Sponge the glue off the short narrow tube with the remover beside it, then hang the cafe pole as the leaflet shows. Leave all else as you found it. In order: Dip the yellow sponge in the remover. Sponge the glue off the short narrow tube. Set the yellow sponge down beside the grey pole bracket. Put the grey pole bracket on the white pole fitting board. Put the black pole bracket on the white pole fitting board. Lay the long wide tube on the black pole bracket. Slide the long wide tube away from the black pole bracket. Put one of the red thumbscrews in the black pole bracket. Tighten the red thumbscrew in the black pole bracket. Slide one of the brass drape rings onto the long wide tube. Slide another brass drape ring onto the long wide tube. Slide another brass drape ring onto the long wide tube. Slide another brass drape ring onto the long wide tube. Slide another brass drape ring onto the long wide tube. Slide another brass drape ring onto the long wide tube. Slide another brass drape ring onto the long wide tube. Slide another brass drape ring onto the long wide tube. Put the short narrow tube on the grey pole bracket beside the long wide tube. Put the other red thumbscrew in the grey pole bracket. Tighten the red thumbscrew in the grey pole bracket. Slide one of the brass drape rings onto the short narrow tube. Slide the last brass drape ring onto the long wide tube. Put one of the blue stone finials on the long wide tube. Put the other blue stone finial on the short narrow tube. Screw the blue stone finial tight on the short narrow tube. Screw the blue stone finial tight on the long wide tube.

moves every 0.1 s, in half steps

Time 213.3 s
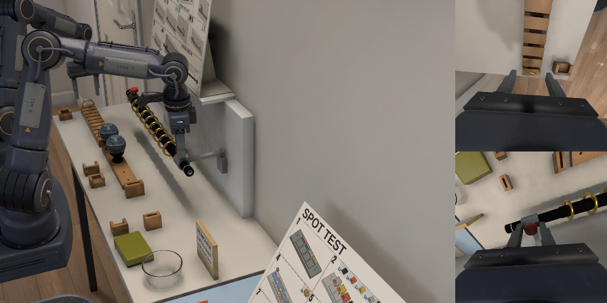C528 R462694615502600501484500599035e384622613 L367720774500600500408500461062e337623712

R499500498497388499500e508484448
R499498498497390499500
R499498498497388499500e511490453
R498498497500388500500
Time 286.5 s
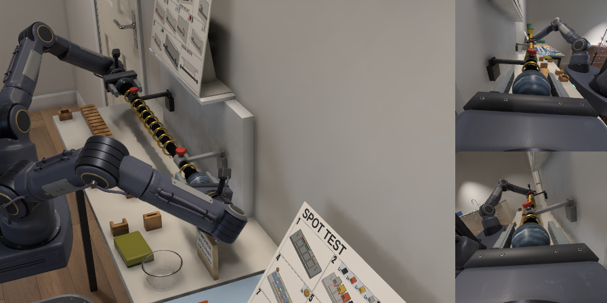C528 R469701598461500592592513538070e427657538 L411701736539500408408495461070e338658748

R499498498542500401500e493520474 L499498498493500516500
R499498498537500416500 L499500498526500439500e482514509
R497500499507500484500 L499500498541500404500
R498500501475500558500 L500498500543500395500
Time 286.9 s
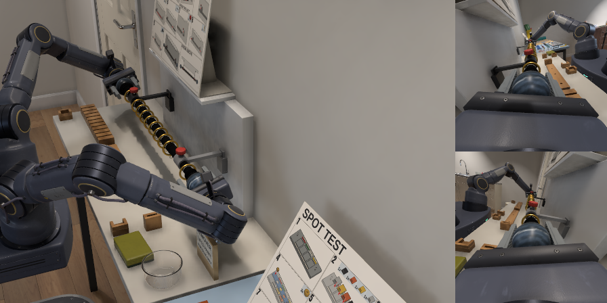C528 R469701598461500592590478538059e426660535 L411701736539501408415539465059e336660749

R498498501460500595500 L498498501541500396500
R498498501457500605500 L497498499541500396500
R498498501455500606500 L499498498543500395500
R498498501455500606514 L499498498544500393515
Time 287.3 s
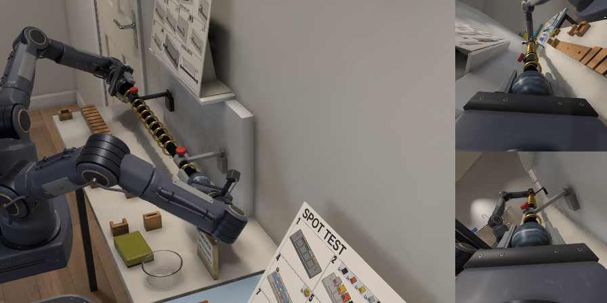C528 R469701598461500592581548534059e428657540 L411701736539500408460590484059e332663751

R498498501456500603511 L499500498543500395511
R499498498500500500500 L499498498500500500500
hold
hold
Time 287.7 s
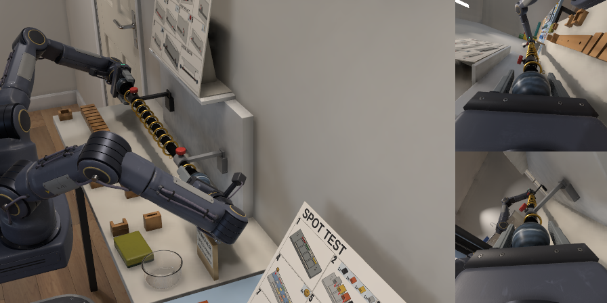C528 R470701597461499592570565530070e428656541 L411701736539500408477597491070e331664751

hold
hold
L497500499502500499526
R496500500498500501500
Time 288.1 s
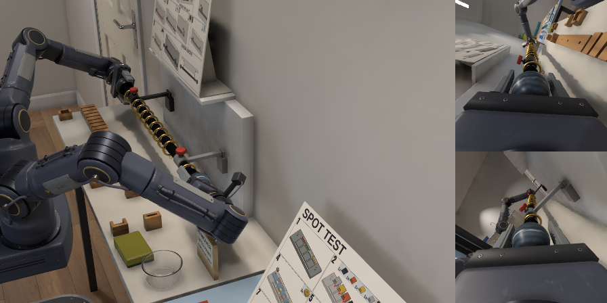C528 R470701598461500592570565530070e428656541 L411701736539501408477597491070e331664751

R496500500502500496500 L497498499500500500500
R498498501516500462500
R500498500532500426500
R499498498540500405500
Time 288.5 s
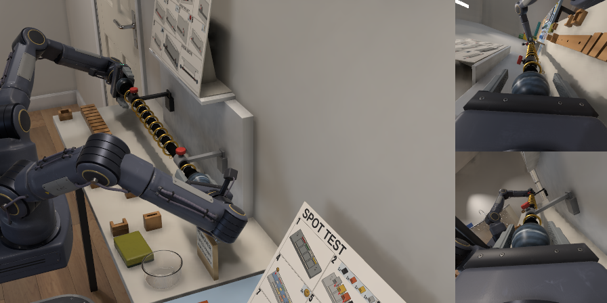C528 R469701598461500592587531537070e428657540 L411701736539500408477597491096e331664751

R497500499542500401481 L498498501
R497500499541500404500 L497494514
R499498498536502414500 L493488530
R499498498507500484500 L481482552
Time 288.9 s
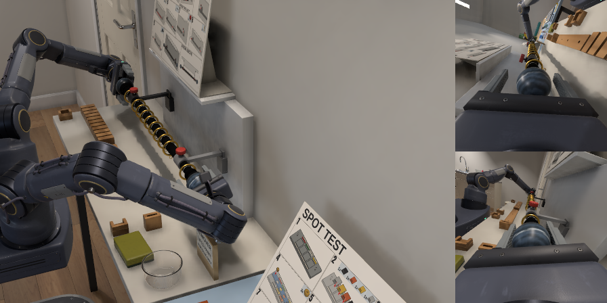C528 R469701598461500592586465536059e426659536 L410699741539501408477597491096e331665752

R497498499477500557500 L470480568
R497498499461500593500 L463482573
R497498499460498598500e506492517 L458482561499496498500
R497498499457498602500 L453470534499484498500
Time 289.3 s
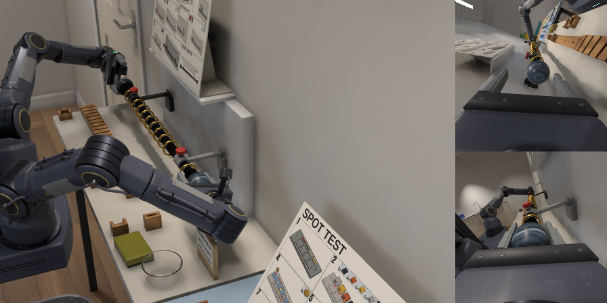C528 R469701598461499592586535537059e427657539 L402696755541500409478597490096e330668753

R497498499458500599500 L452460502500472500500
R497498499458500599500 L444450483500464500500
R497500499458500599514 L442450479500462500500
R497500499456498600511 L453460482500468500500
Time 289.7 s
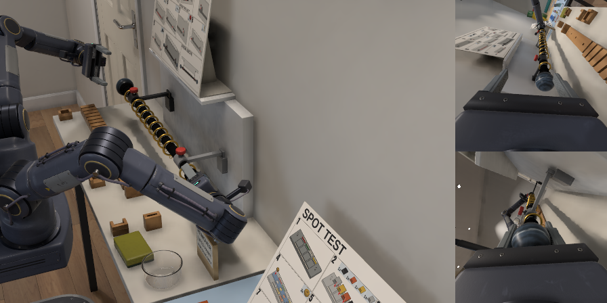C528 R469701598461499592536592516059e429655543 L391686752564501423481597485096e314651743

R497500499463498584500 L474476488500482500500
R498498501492500517500 L487488494500492500500
R500498500525502442500
R499500498541502406500
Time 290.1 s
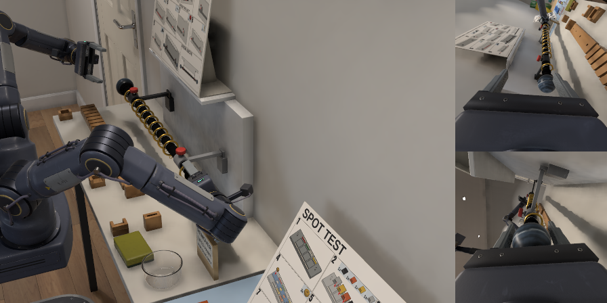C528 R469701598461500592539590517070e429654544 L389684751568500427482597484096e310645737

R499500498542500401500
R499498498542500401500e493514474
R497498499543500398500
R499500498542502401500
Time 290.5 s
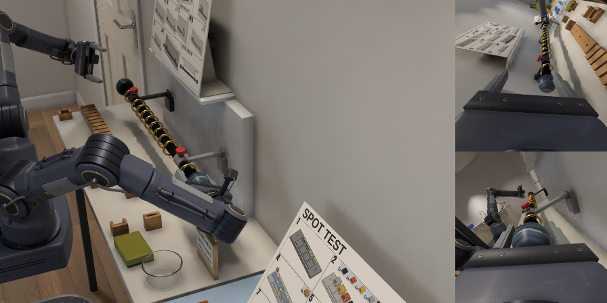C528 R469701598461500592587533537070e427657539 L389683751568500427482597484096e310645737

R499498498542500401481
R499500498543500398500
R497498499537500411500
R497498499508500483500
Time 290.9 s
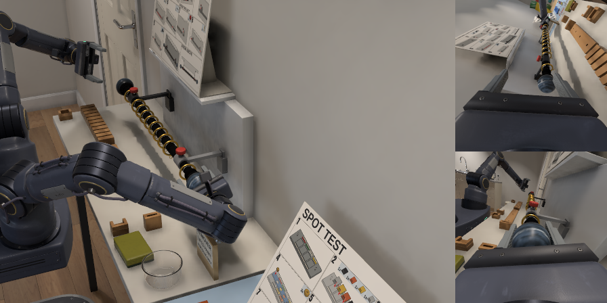C528 R469701598461500592587468537059e426659535 L389684751568500427482597484096e310645737

R497498499477500557500
R497498499461500593500
R497498499458500599500
R497498499458500599500
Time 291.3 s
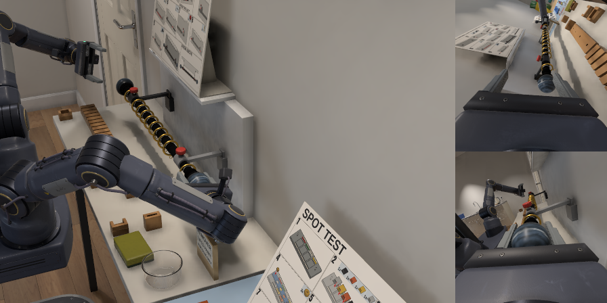C528 R469701598461499592586536537059e427657539 L389684751568500427482597484096e310645737

R497498499458500599500
R499498498458500599500
R499498498458500599514
R497500499458500599511
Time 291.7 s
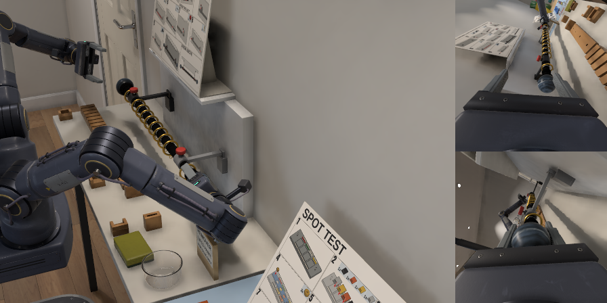C528 R469701598461499592545587520059e429655544 L389684751568500427482597484096e310645737

R497500499462500587500
R499498498490500518500e501502497
R500498500523500443500
R499500498541500406500
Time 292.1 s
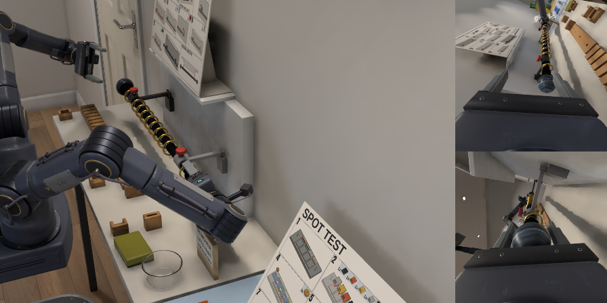C528 R469701598461500592530594513070e429655544 L389684751568500427482597484096e310645737

R499500498542500401500
R499500498540502402500
R497498499542502401500
R497498499543500398500
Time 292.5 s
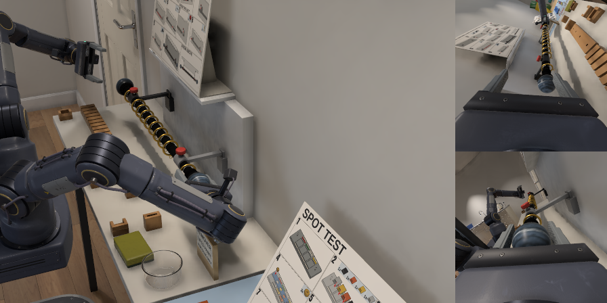C528 R469701598461500592587533537070e427657540 L389684751568500427482597484096e310645737

R499498498542500401481
R499500498543500398500
R499500498536500414500
R497498499508500483500
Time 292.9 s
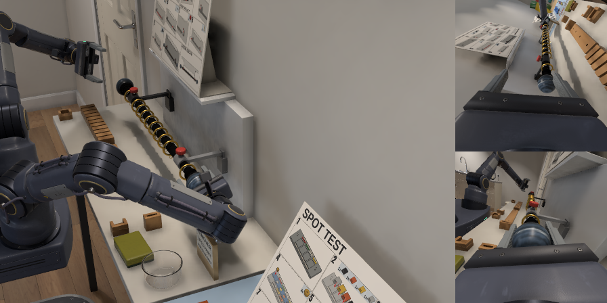C528 R469701598461500592586465537059e426659536 L389684751568500427482597484096e310645737

R497498499477500557500
R497498499461500593500
R498498501458500599500
R498498501456500600500
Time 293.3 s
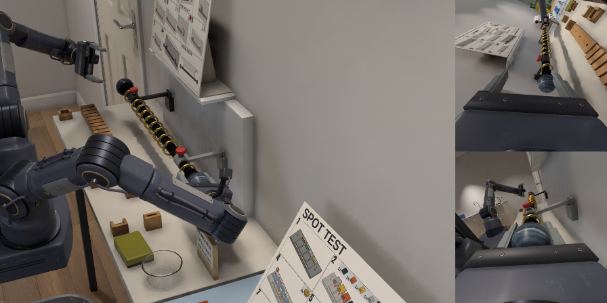C528 R469701598461499592586535537059e428657539 L389684751568500427482597484096e310645737

R498498501458500599500
R497498499456500600490e504492514
R497500499457500597515
R497500499458500599511
